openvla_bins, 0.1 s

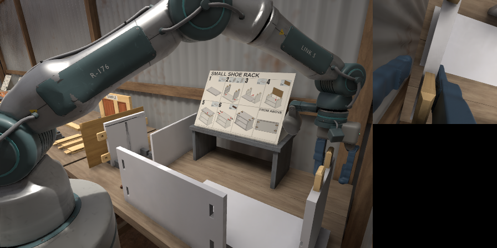R 361 132 578, 0 96 28, -76 -18 62, 40. Base. Camera 1361, -5 -94 -33

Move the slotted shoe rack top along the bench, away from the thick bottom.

128 114 123 128 128 128 112 128 128 128
